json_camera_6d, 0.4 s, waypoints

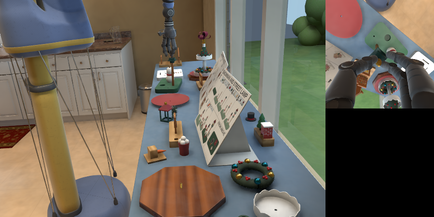R 50 -368 1895, 5 91 41, -49 -33 80, 14, tips 0 -17 175, 15 26 179, -15 13 177. Base. Camera 570, -8 -93 -35
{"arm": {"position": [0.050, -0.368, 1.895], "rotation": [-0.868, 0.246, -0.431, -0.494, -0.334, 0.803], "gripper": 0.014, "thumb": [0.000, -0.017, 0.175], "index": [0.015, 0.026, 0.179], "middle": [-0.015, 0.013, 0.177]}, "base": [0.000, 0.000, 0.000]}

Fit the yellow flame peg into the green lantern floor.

{"arm": {"position": [0.053, -0.362, 1.899], "rotation": [-0.871, 0.234, -0.433, -0.489, -0.324, 0.810], "gripper": 0.000, "thumb": [0.000, -0.010, 0.173], "index": [0.015, 0.026, 0.179], "middle": [-0.015, 0.005, 0.174]}, "base": [0.000, 0.000, 0.000]}
